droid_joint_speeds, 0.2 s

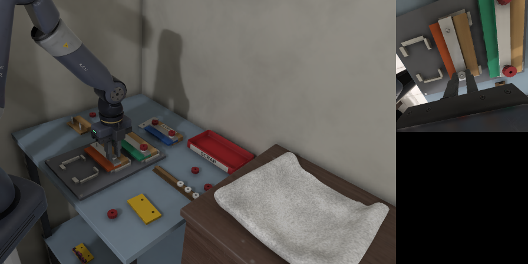R joints 37 31 109 0 39 -94, 341 -213 59, 0 0 -100, 84 -55 0, 19. Torso joints 531. Camera -380 -543 652, 84 9 -53, 17 -98 10

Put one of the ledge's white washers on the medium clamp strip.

[0.01, 0.08, 0.00, 0.00, -0.08, -0.01, 1.00, 0.000]
